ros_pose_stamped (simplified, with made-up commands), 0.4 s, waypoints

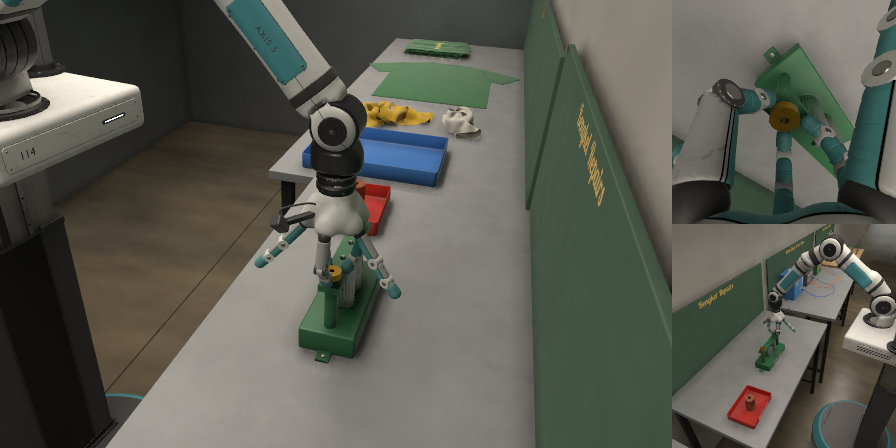R 620 95 157, 0 -1 -100, -9 100 -1, 37, tips 0 -27 146, 111 -36 131, 16 22 147, -16 21 147, -111 -36 131. Base. Camera 909 -592 676, -33 80 -50, 92 40 3
pose: {position: {x: 0.6200, y: 0.0949, z: 0.1569}, orientation: {x: 0.045, y: -0.999, z: 0.003, w: 0.001}}
gripper: {position: 0.0373}
thumb: {thumb_x: 0.0000, thumb_y: -0.0266, thumb_z: 0.1461}
index: {index_x: 0.1111, index_y: -0.0359, index_z: 0.1309}
middle: {middle_x: 0.0159, middle_y: 0.0215, middle_z: 0.1470}
ring: {ring_x: -0.0157, ring_y: 0.0214, ring_z: 0.1466}
little: {little_x: -0.1107, little_y: -0.0361, little_z: 0.1312}
base: {forward: 0.0000, left: 0.0000, turn_left: 0.000}

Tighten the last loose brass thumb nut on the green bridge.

pose: {position: {x: 0.6192, y: 0.0945, z: 0.1571}, orientation: {x: 0.455, y: -0.890, z: 0.000, w: 0.003}}
gripper: {position: 0.0372}
thumb: {thumb_x: 0.0000, thumb_y: -0.0258, thumb_z: 0.1461}
index: {index_x: 0.1134, index_y: -0.0368, index_z: 0.1291}
middle: {middle_x: 0.0155, middle_y: 0.0214, middle_z: 0.1465}
ring: {ring_x: -0.0152, ring_y: 0.0209, ring_z: 0.1467}
little: {little_x: -0.1138, little_y: -0.0370, little_z: 0.1280}
base: {forward: -0.0005, left: -0.0008, turn_left: 0.000}
